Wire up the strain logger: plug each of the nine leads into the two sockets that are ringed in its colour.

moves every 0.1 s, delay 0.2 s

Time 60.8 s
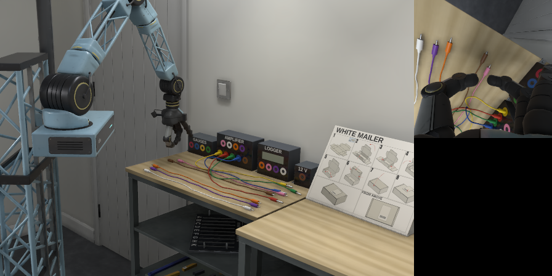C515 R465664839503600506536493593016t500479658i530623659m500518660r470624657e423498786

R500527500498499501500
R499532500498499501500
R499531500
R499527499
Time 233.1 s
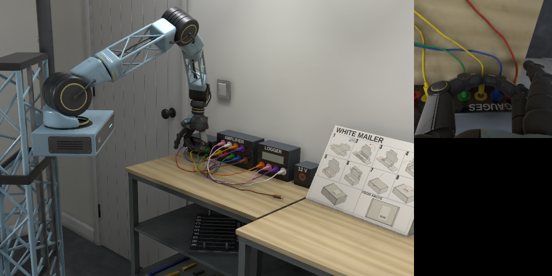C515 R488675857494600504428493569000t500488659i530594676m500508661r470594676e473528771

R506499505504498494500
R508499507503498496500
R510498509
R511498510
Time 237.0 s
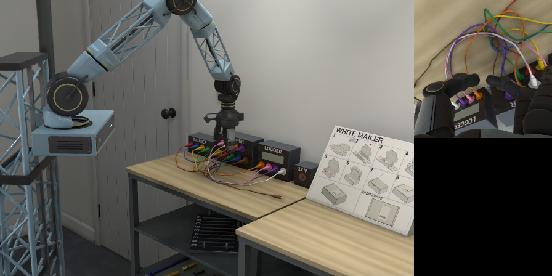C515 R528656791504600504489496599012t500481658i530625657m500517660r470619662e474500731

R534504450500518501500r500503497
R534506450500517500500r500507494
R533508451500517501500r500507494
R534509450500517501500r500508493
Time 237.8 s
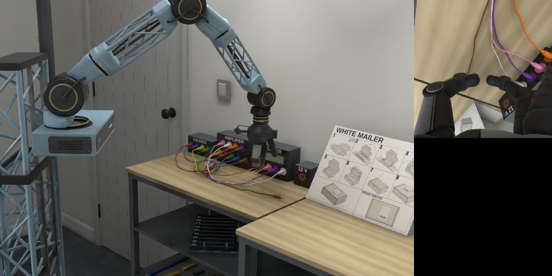C515 R556661748501600504540496592012t500481658i530625657m500517660r470624657e484509710

R520505468500506500500
R513504480
R507502491
R503500497
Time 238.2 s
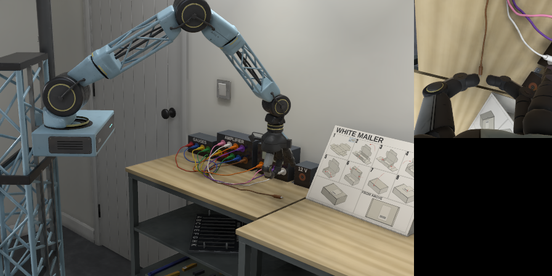C515 R565664734501600504549496587012t500481658i530625657m500517660r470625657e488514703

hold
hold
hold
R498508501499501500500
R496517503499502500500
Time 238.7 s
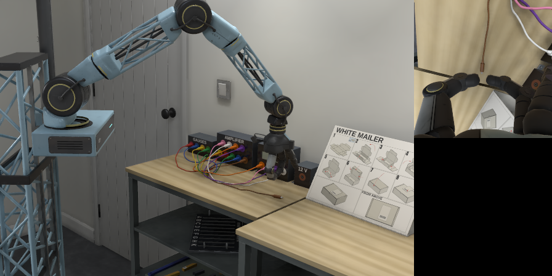C515 R566664733501600504549496587012t500481658i530625657m500517660r470625657e488514703

R495527505500503500500
R494532505
R496532502500502499500
R498528501
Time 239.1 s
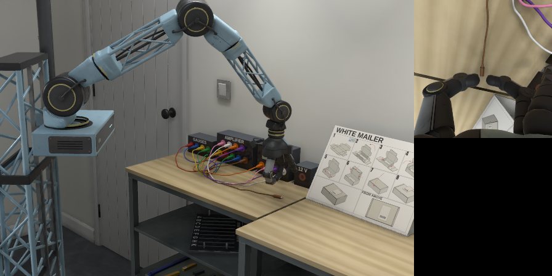C515 R565672735501600503552497585012t500481658i530625657m500517660r470625657e491519706

R499520501500500500500
R499513500t500501500m500499500
R501506500t500505500m500495500
R501502500501500501500
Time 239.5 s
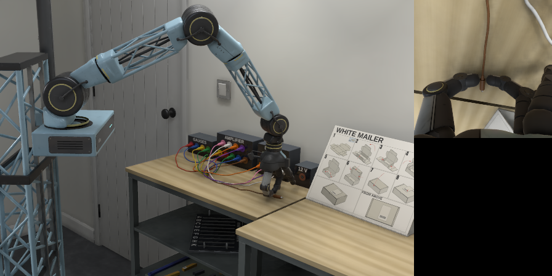C515 R564683735501600503553497585012t500481658i530625657m500517660r470625657e494525707

R500500500502500502500m500495500
R500500499502500502500t500504500m500495500
R500499499502500501500m500499500
R500500500502500501500t500501499i500499501m500496498r500499501
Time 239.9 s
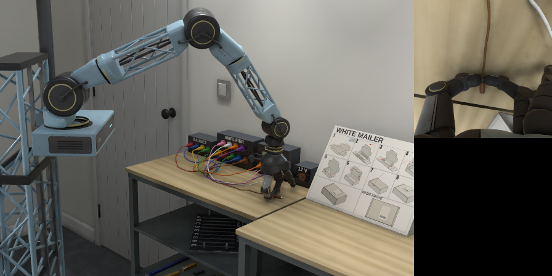C515 R564684735500600505553496585003t500486658i530625657m500512660r470625657e495527705

Rt500506496i500494505m500488493r500494505
R500500500t500511493i500493506m500480488r500493506
Rt500512492i500493506m500480487r500492506
Rt500510494i500492506m500484490r500492506
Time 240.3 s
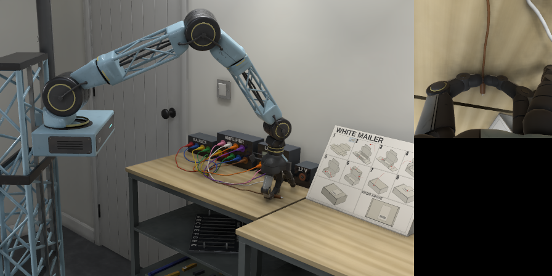C515 R564684735498600507553495585000t500487657i530622660m500510659r470622659e495527703

Rt500509495i500492506m500486492r500492506
Rt500506497i500492506m500490495r500492505
R500494500t500504498i500492505m500494497r500492505
R500484500t500503499i500496502m500496498r500492505
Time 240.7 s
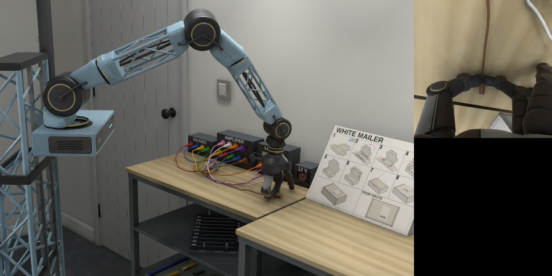C515 R564684735499600507553495585000t500487657i530613667m500508659r470613666e495527703

R500473500i500501499r500498501
R499465500500500501500i500503498r500503499
R501465499501494500500i500502499m500494497r500503498
R502470499503483499500t500504498i500499500r500501500
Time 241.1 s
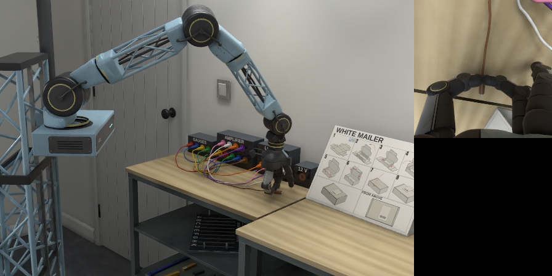C515 R564676736499600507553495585000t500488658i530608669m500509660r470606670e492520702

R503480499505473498500m500493496
R505491501507468498500m500492496
R508497503508465499500t500505497m500491495
R511499504508464500500t500506497i500501500r500501499
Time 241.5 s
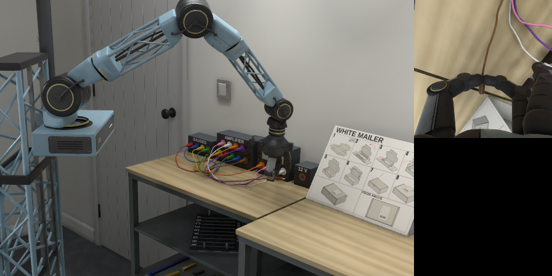C515 R565665736498599511527490596000t500488658i530608669m500509660r470609669e490518691

R512499507508464500500m500490494
R514500509508464501500t500507496m500489493
R516501512507464502500m500488493r500499500
R519502514507465504500t500508496i500499500
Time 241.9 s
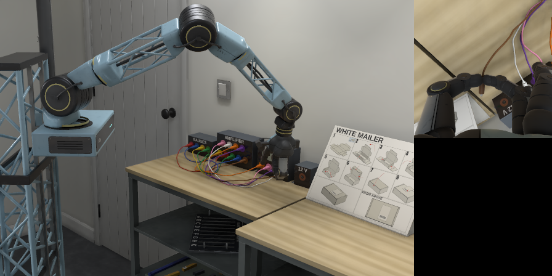C515 R569664738490598519475479594000t500488658i530609669m500509660r470609669e495530680

R522504519506469504500t500508495i500498501m500487492r500498501
R527508525504477503500t500509495m500486491
R525513526502486501500i500498501m500485491r500498501
R519519521501494500500
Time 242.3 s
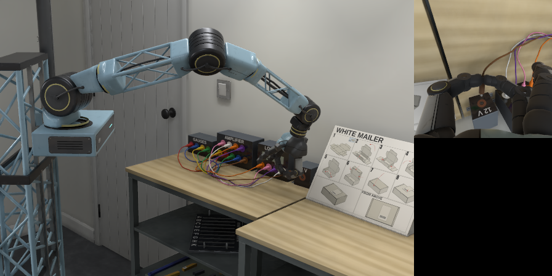C515 R577665745476595520435468570000t500488658i530608669m500509660r470608669e503551686

R513519513t500510494i500498501m500483490r500497502
R510518509i500498501m500483489
R506513507t500511493i500497502m500482488r500497502
R503508504t500509494i500493504m500484490r500493503
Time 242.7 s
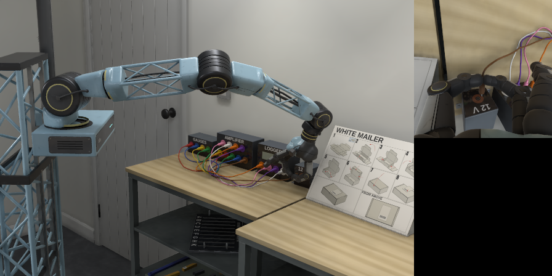C515 R585672752473594520430467563000t500488658i530606671m500509660r470605671e506564696

Rt500507496i500492504m500488493r500492504
Ri500493504r500493504
Ri500495502
Rr500497501
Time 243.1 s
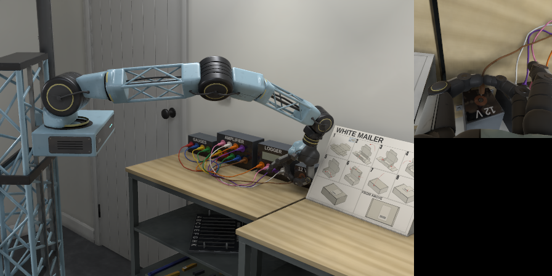C515 R587675754473594520430467563000t500488658i530598674m500509660r470598674e507566697

hold
hold
R503501502502500501500
R505502504505500503500
R506502505
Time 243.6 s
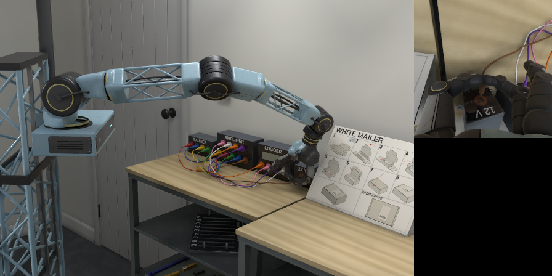C515 R587675754473594520430467563000t500488658i530595676m500509661r470594676e507567698

R505501505t500508495m500487492
R505499507t500507496m500488493
R504499506
R504499504
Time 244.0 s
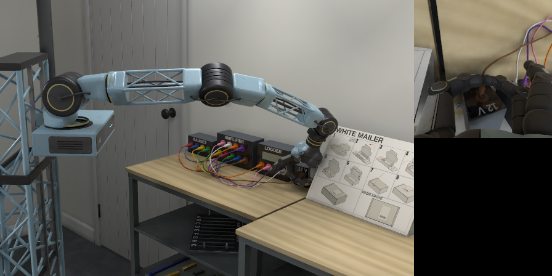C515 R589676756471593524431463562000t500488658i530595676m500509660r470595676e507573701

Rt500509495m500486491
Rt500510493m500483489
Rt500512493m500481488
R502499501501500499500t500513492m500479486
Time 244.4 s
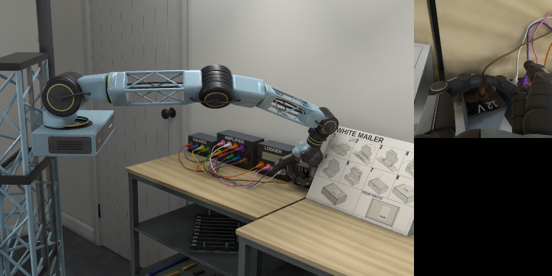C515 R590676757471593524431463562000t500488658i530595676m500509661r470595676e508574702

R502498502501500497500t500512492m500481487
R502497502500499495500t500510493m500482489
R501496503500499493500t500509494m500484490
R501496503500499493500m500485491
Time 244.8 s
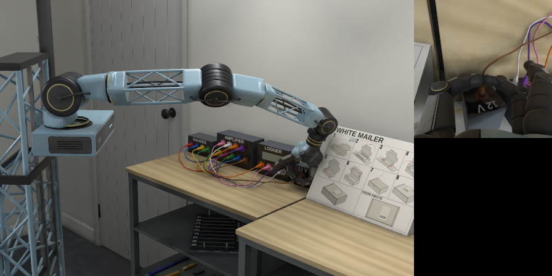C515 R590676757474594524429465561000t500488658i530595676m500509661r470595676e507571700

R502495502501500493500t500508495m500486492
R502495503501500494500m500487492
R505494507501499496500t500508495
R509495510m500488493
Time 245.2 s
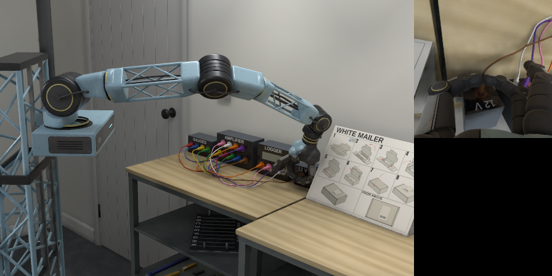C515 R590675757483596524426471561000t500488659i530595676m500509661r470595676e506563695

R511496512500500499500
R512496514
R514496515t500507495
R513495515
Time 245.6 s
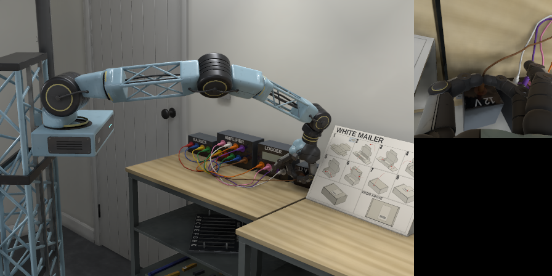C515 R591674758483596523426472561000t500489659i530595676m500510661r470595676e506565697

R508496511
R503498507
R500499503
R498499501
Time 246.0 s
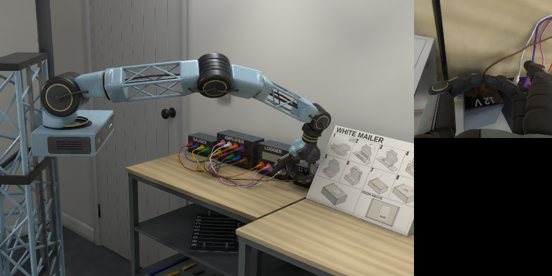C515 R591674758484596523426472561000t500488659i530595676m500509661r470595676e506563696

R498500500
hold
R499499499
R500499499
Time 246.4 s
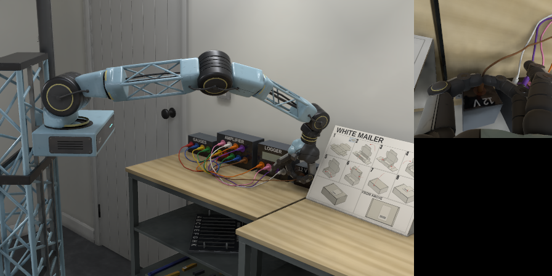C515 R590675758484596524425473561000t500487659i530595676m500509661r470595676e506562695

Rm500489494
Rt500504496i500508497m500494495r500508497
R500499499t500497498i500520489m500503498r500516491
R500499499t500492498i500523487m500509499r500522487
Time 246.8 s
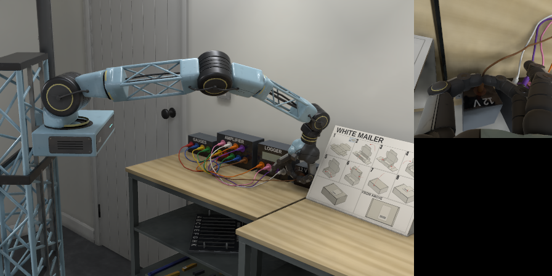C515 R590675758484596524425472561000t500487659i530596675m500509661r470596675e506562695

R500498499t500492499i500518488m500510500r500519487
R498490500i500514489r500513490e499495494
R495482498r500509493e496485490
R487479489t500499500m500501500
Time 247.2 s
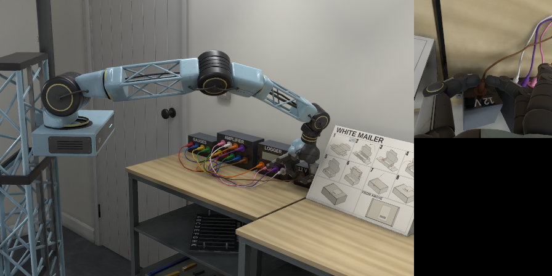C515 R590673757484596524425473561014t500480658i530621660m500518660r470619662e506561694

R479481482t500499500
R471483486502500498500t500496500m500504500
R464483495503500495500t500493500m500507500
R459482503504500493500t500490501m500510500
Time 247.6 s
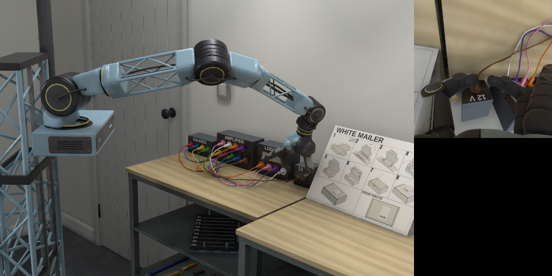C515 R582665752486596525425473560017t500479657i530623659m500519660r470625657e502548684

R459479509504500491500t500488501m500511500
R459478512505500490500t500488503m500512503
R456476515506501488500t500487508m500512508
R453475516507501488500t500492507m500509508
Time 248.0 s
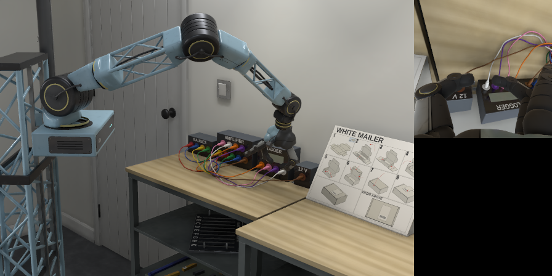C515 R565657756499595530422481559041t500467659i530623659m500532661r470624657e491526675

R453474516507501488500t500495505
R455476515507502488500e467455501
R457478514507502489500m500500501
R459479514506501490500
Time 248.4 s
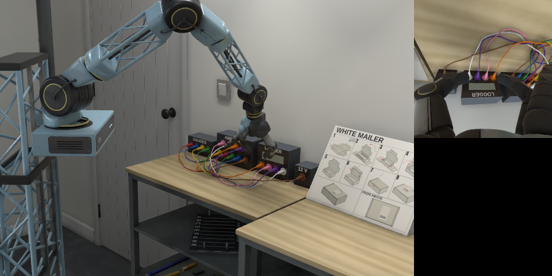C515 R546646763518591538421490560059t500458666i530623659m500541668r470624657e477504674

R461479514506502490500
R460479515506502490500t500499500
R460480514506502491500
R469484511504501493500
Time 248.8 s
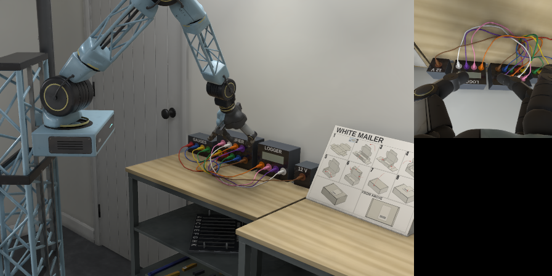C515 R529637769533583545422497562059t500458666i530623659m500541669r470624657e462486687

R480489507
R490494504500500499500
hold
R499499501
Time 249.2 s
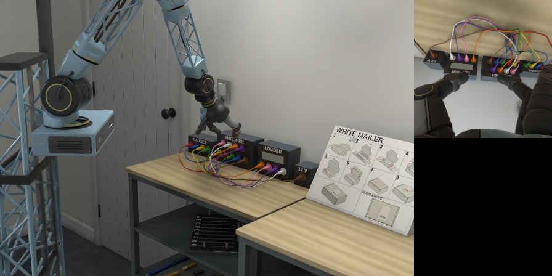C515 R520632773539579548422500563060t500457667i530623659m500541669r470624657e452478698

hold
R500500500
hold
hold
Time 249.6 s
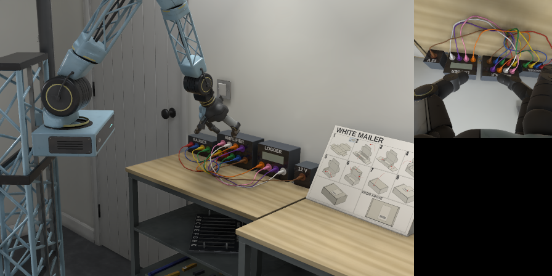C515 R519632773539579548422500563060t500457667i530623659m500541669r470624657e452477698

hold
hold
hold
hold
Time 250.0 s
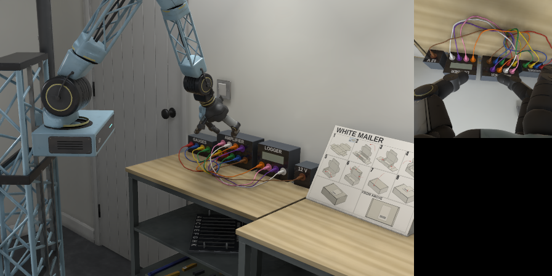C515 R519632773539579548422500563060t500457667i530623659m500541669r470624657e452478698

hold
hold
hold
hold
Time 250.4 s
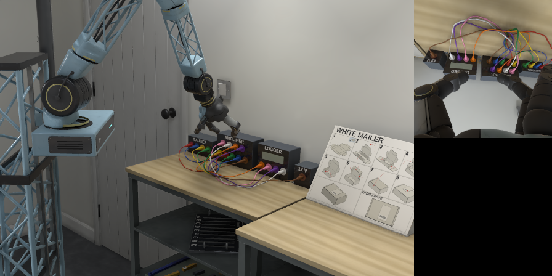C515 R519632773539579548422500563060t500457667i530623659m500541669r470624657e452478698

done
